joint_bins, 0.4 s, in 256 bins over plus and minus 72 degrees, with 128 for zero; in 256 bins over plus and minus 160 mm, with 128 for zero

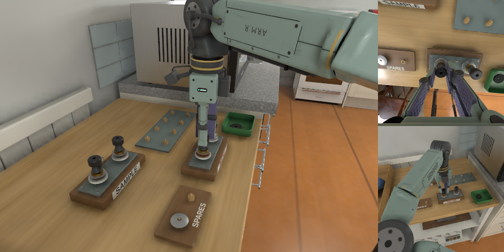R joints -63 112 81 100 67 95 -40, 705 80 92, 0 0 -100, 2 -100 0, 24. Torso joints 599. Camera 620 544 369, 22 -85 -48, -97 -26 1

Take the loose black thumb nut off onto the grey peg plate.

128 127 127 128 129 129 43 42 127
